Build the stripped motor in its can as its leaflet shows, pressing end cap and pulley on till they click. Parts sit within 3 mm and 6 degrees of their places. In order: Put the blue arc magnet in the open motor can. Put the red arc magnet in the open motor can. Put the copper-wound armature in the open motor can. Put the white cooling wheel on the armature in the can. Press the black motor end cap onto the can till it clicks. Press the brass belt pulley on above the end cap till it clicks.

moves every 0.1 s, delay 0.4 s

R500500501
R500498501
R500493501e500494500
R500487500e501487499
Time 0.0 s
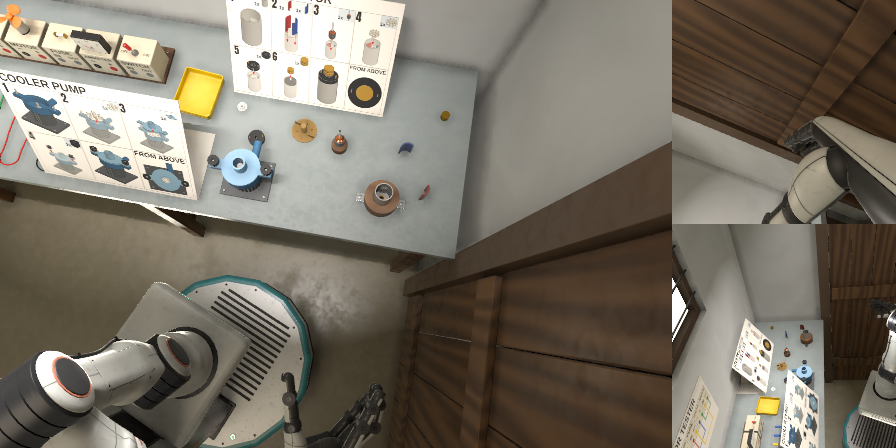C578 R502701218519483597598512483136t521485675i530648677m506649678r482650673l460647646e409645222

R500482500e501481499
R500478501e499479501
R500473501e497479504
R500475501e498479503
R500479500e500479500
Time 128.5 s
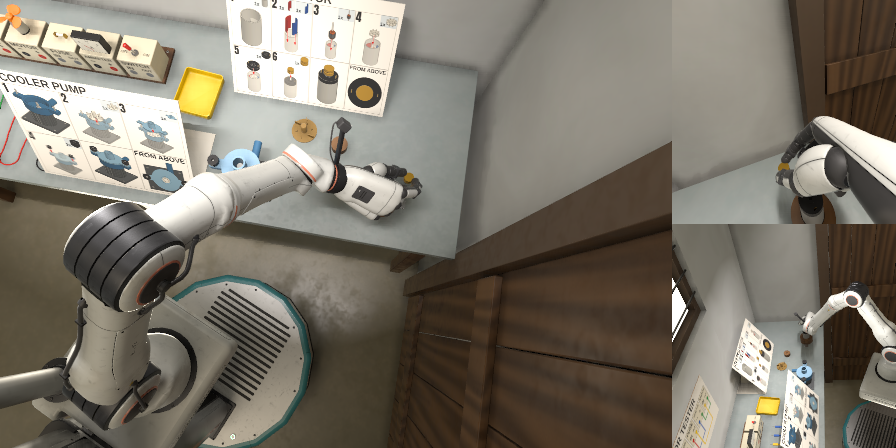C578 R538740329549570552573500431000t519567675i521605678m509564589r486561579l468559572e441620263

hold
hold
hold
R496499502
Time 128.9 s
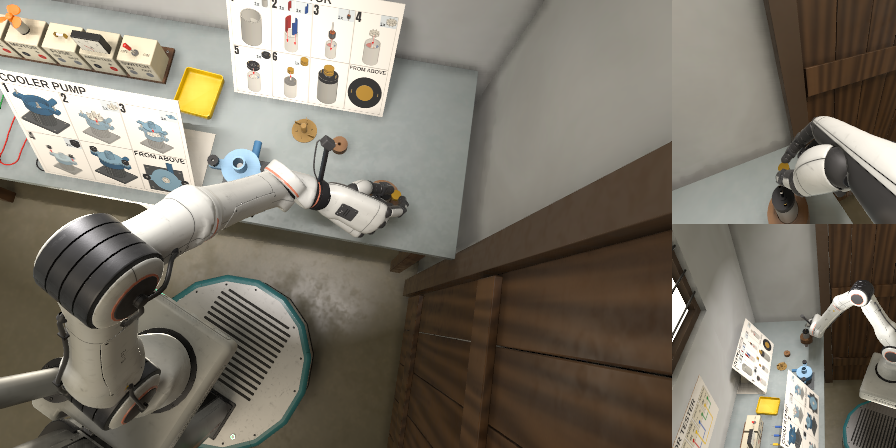C578 R533741323550570550571500429000t519567675i521605678m509564589r486561579l468559572e438617261

R492500507
R489500510
R489501511
R491502509
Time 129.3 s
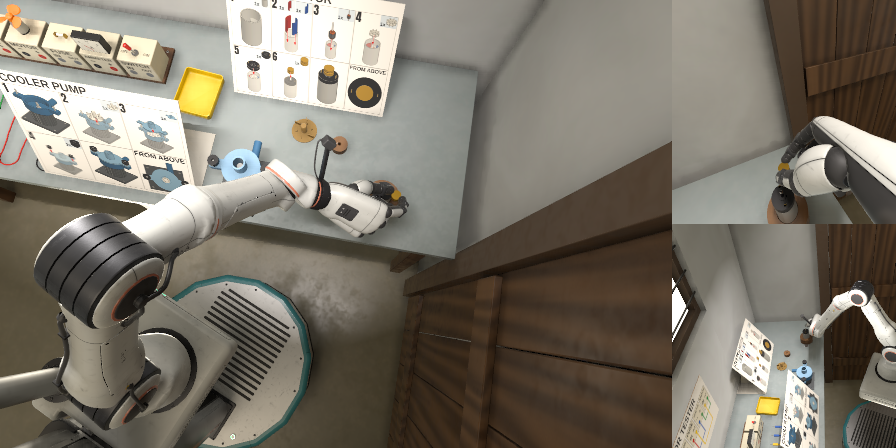C578 R532741324550571550571500429000t519567675i521605678m509564589r486561579l468559572e438617261

R493504507
R496502503
hold
hold
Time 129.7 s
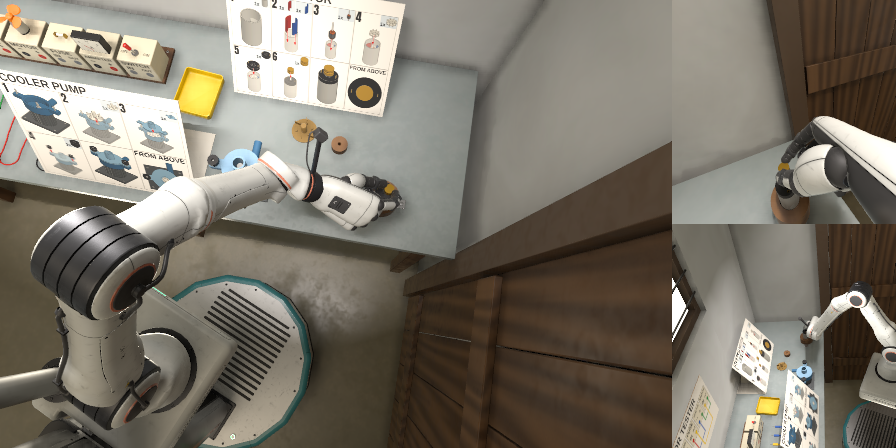C578 R528742328550571550570500429000t519567675i521605678m509564589r486561579l468559572e437618264

hold
hold
R500500499
R500503499t503517493
R500504499
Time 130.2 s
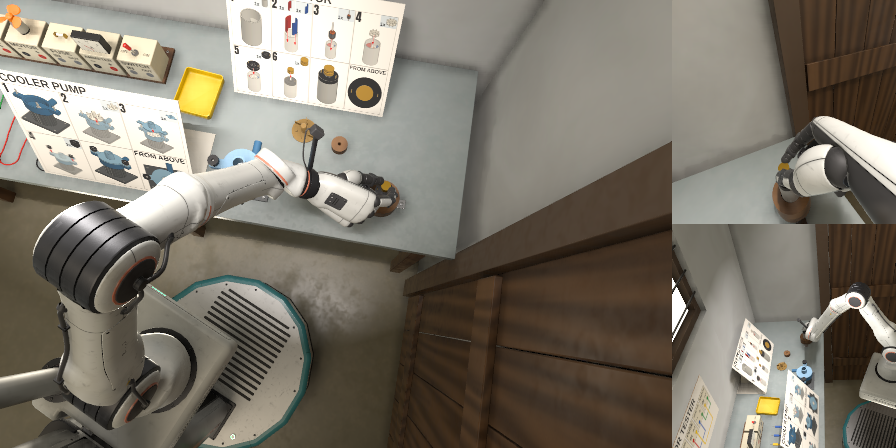C578 R528742329550571550571500429000t519567675i521605678m509564589r486561579l468559572e437619265

R500505498
R499505498
R499505499
R500504499
R500504499
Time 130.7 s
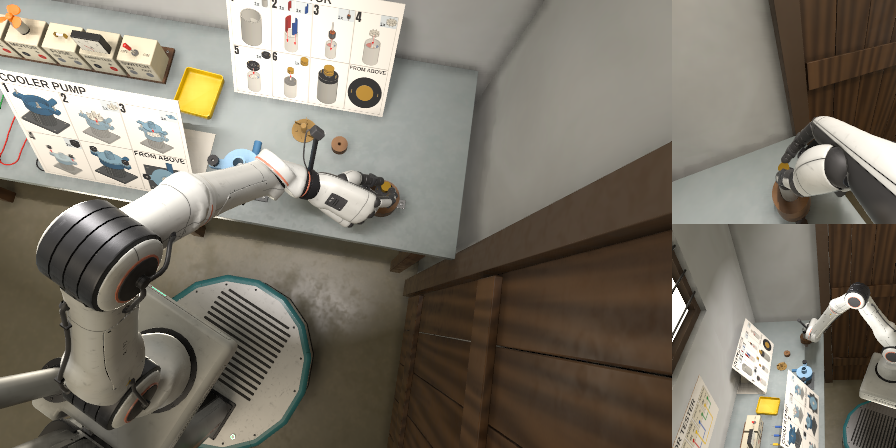C578 R528744329550571550571500429000t520568675i521605678m509564589r486561579l468559572e437620266

R499499499
hold
R500499499
hold
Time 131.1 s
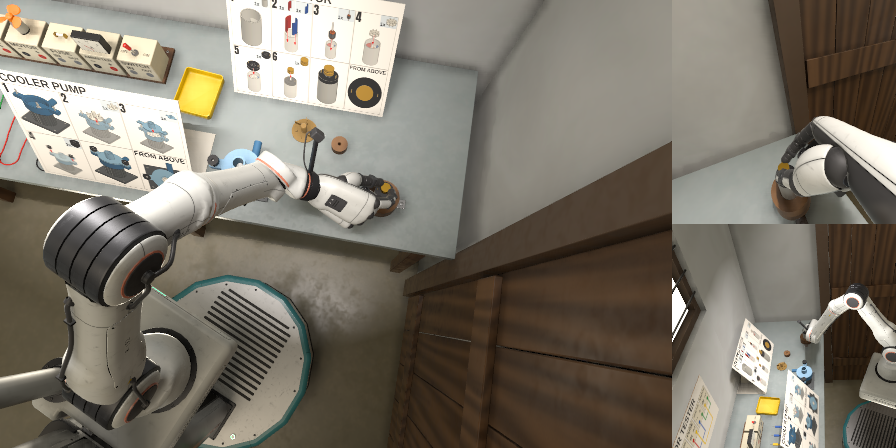C578 R528746329550571550571500429000t521568675i522605678m509564589r486561579l468559572e438621267

R500499499
hold
Rt502524489i503474494m500500501
Rt503528487i504470493
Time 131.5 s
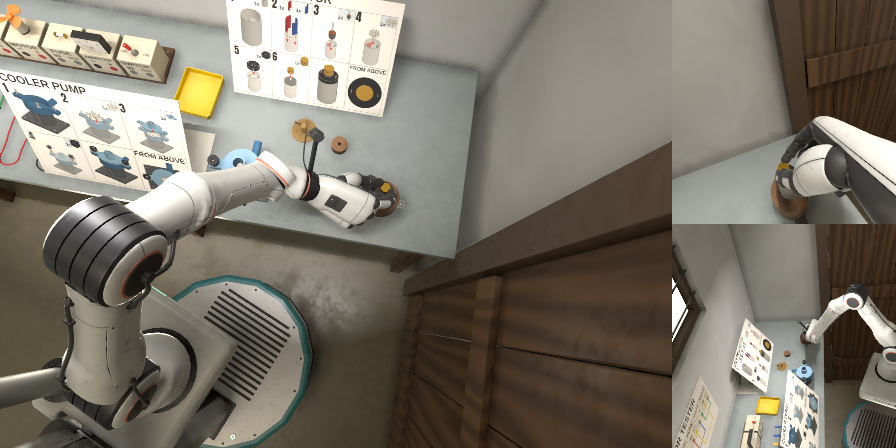C578 R528746329550571550571500429000t521568675i522605678m509564589r486561579l468559572e438620267

R500500499t503529486i504469492
R500501499
R500503499m500500499
R500504499
R499506499500500500500
R499507499
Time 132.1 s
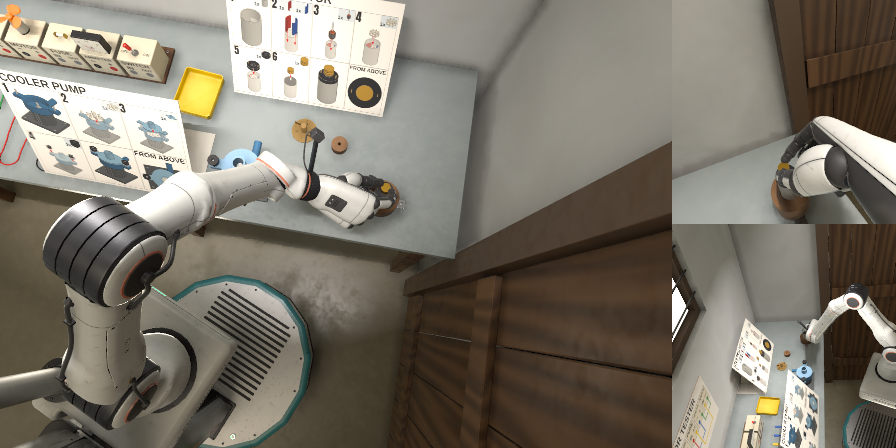C578 R528746329550571550571500429000t520568675i522605678m509564590r486561579l468559572e438621267

R500508499
R500510499
R500511499
R500512499t503527487
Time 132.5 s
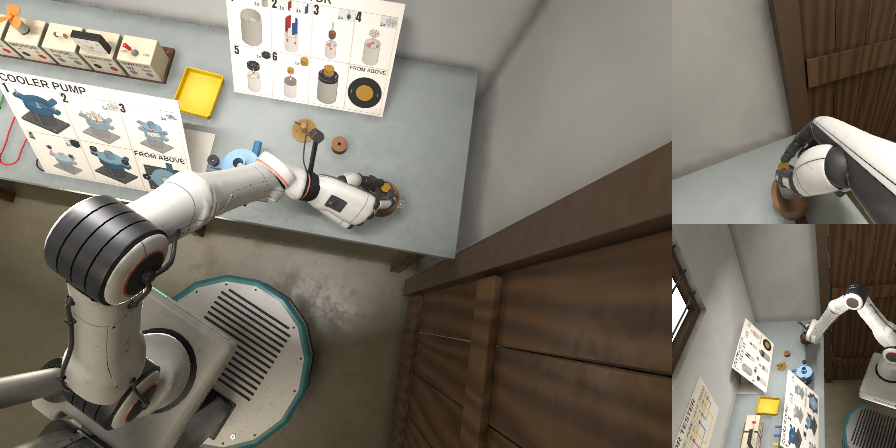C578 R528746329551570550571499429000t521569675i523605678m509564589r486561579l468559572e438621267

R501499500500500501500
R501499500
hold
hold
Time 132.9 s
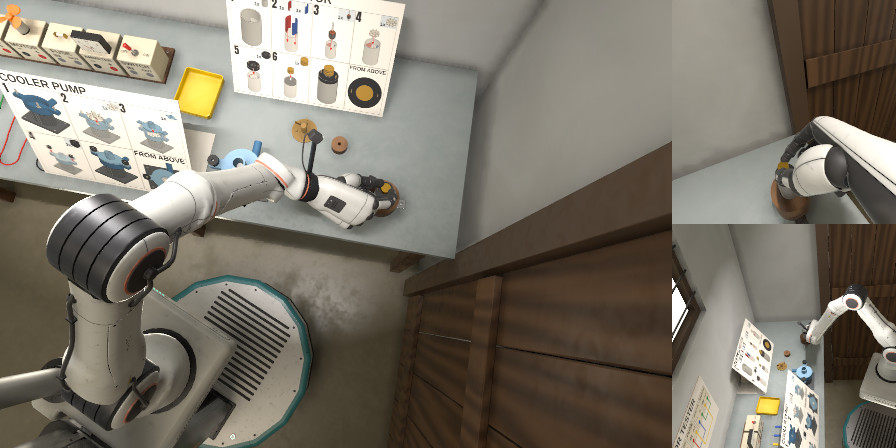C578 R528747329551570550570499429000t522569675i523605678m509564589r486561579l468559572e439622268

hold
hold
R500499499500500500500
hold
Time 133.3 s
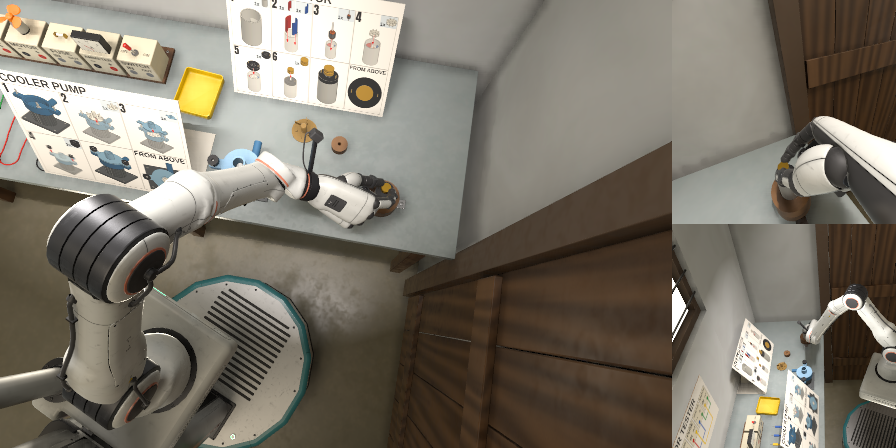C578 R528746329551570550570499429000t521569675i523605678m509564589r486561579l468559572e438621268

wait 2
R500500499t502517493i501481496
R500501499t500503499i500497500
R500501499501500501500t500499500i500501500
Rt500499500i501501500
Rt500498500i500501500
R500501499t500498500i500502500
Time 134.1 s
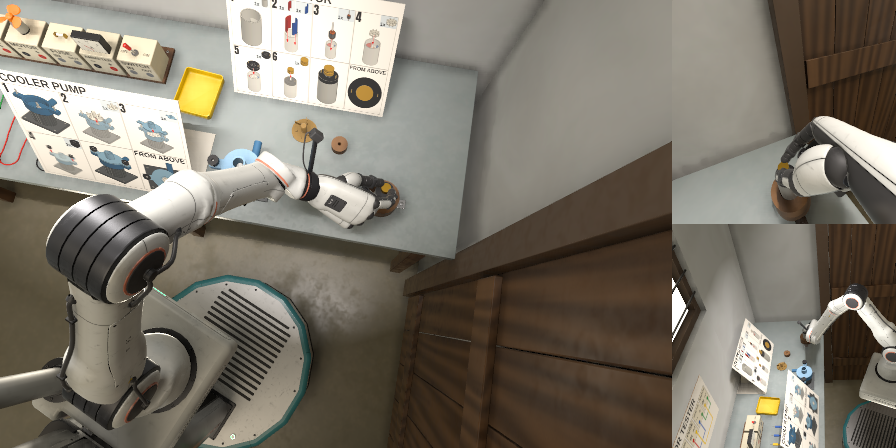C578 R528746329551570550570499429000t521568675i522605678m509564589r486561579l468559572e438621268

Rt500487500i500508500m500499505r500499502l501498503
Rt500477500i499514500m500498510r500499505l501498505
Rt501470501i499516500m500497511r500495507l502496506
Rt500466501i499515500m500499510r500498508l501498507
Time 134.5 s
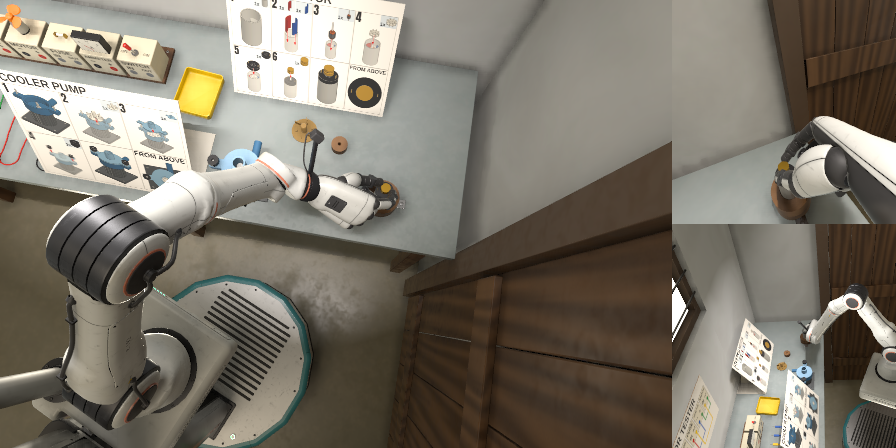C578 R528747329550570550570500429000t521565676i523608678m509564589r486561579l468559572e438621267

Ri500507500m500500506
Ri500501500m500501504r500501505l500501504
Ri500497500r500500503l501500503
R500499498i500496500r500500503
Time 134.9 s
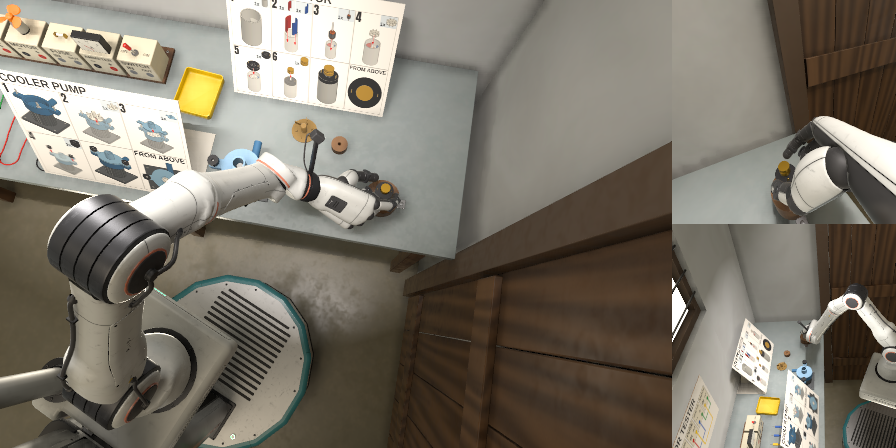C578 R528747329550570550570500429033t522538676i522624678m509561600r486557586l470555578e438621267

Ri500496500m500500501l500500502
Ri500496500
Ri500496500
R500499498i500495500
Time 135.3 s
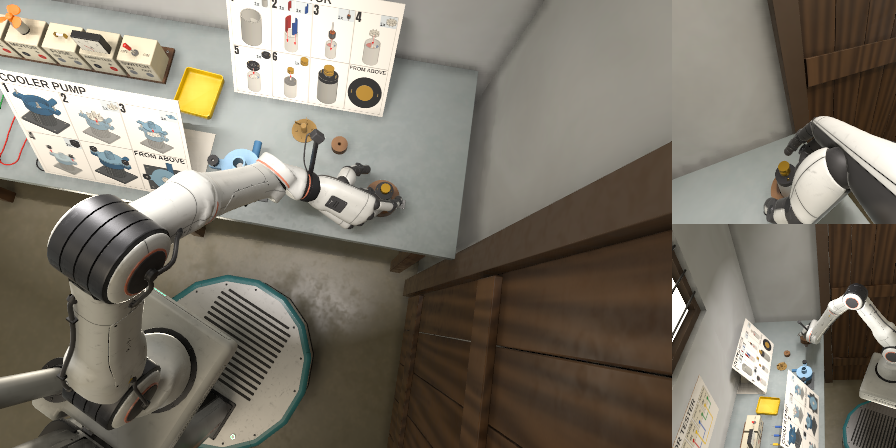C578 R528747329550570550570500429053t521520677i521627678m509562605r486557592l470555583e438621267

R500496498i500495500
R499488497i500496500
R495478493i500496500
R488469486i500496500
R482464480
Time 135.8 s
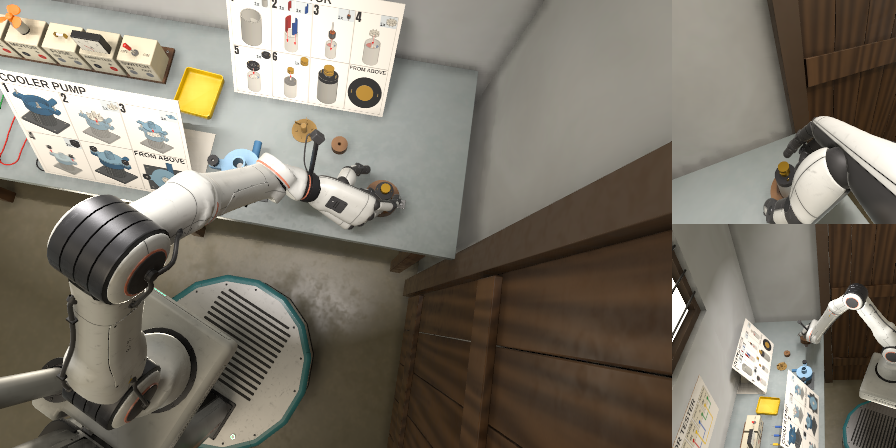C578 R528746328550570550570500429049t521520677i522619678m509562606r486558593l469555585e438621267

R479463477i500498500
R480467478
R485475483
R491484489
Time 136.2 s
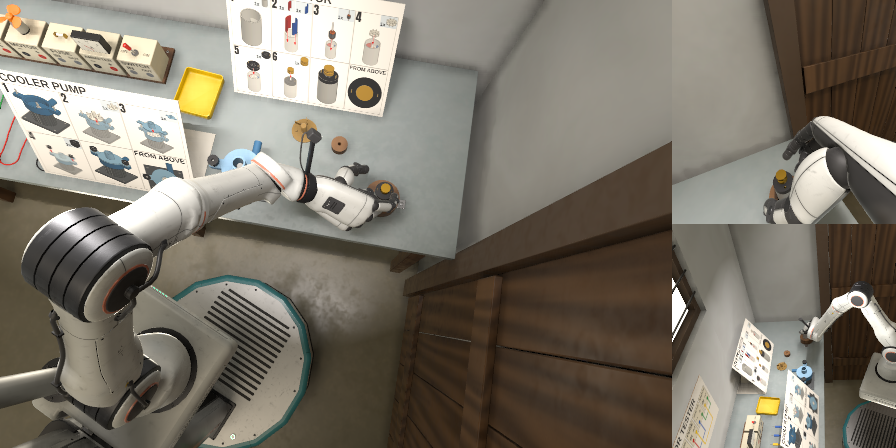C578 R524734323550570550570500429047t521520677i522614678m509562606r486558593l469555585e431613257

R496493496
R499499499
hold
hold
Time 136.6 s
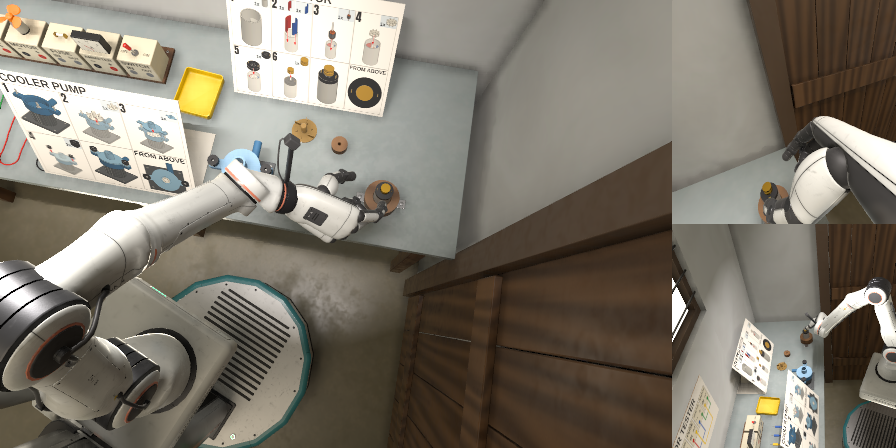C578 R517723315550570551571500429046t521520677i522613678m509562606r486558593l469555585e423607244

hold
hold
hold
hold
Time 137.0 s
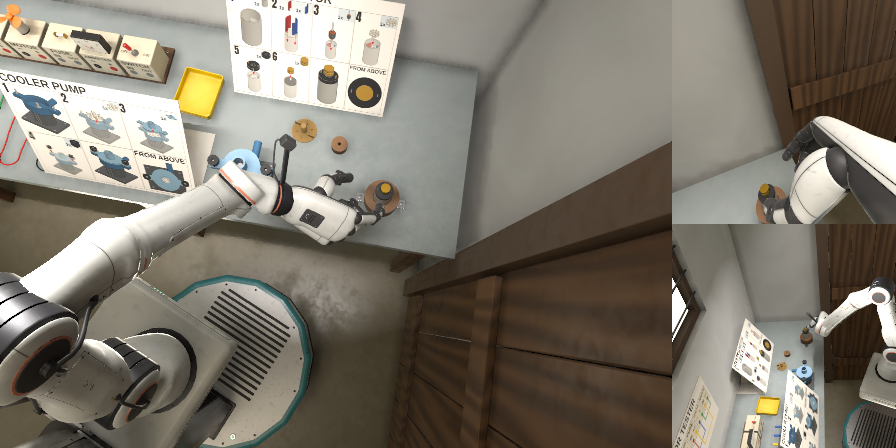C578 R517723315550570550570500429046t521520677i522613678m509562606r486558593l469555585e423606243

hold
hold
hold
hold
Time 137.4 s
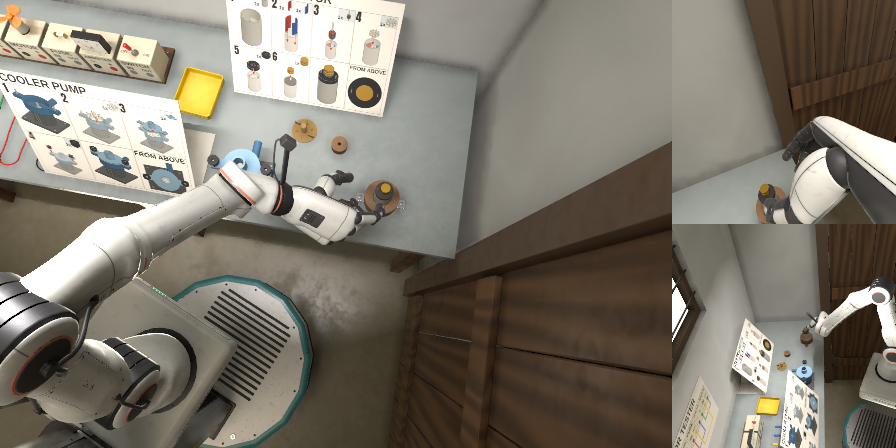C578 R517723315550570550570500429046t521520677i522613678m509562606r486558593l469555585e423606243

hold
hold
hold
hold
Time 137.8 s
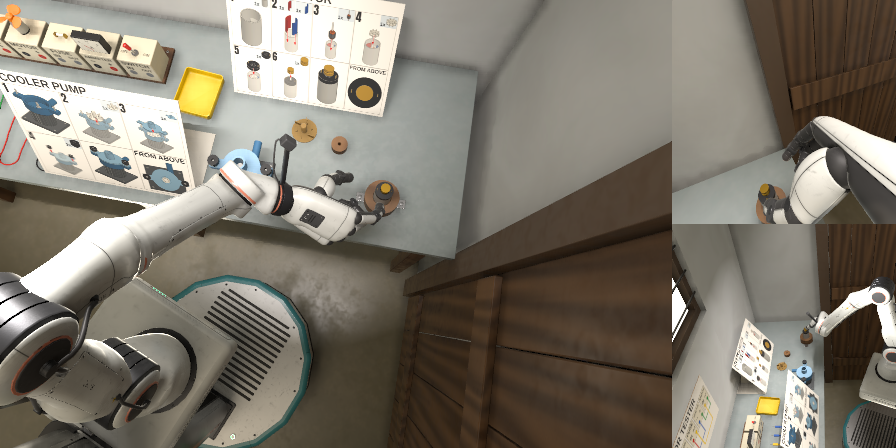C578 R517723315550570550570500429046t521520677i522613678m509562606r486558593l469555585e423606243

done
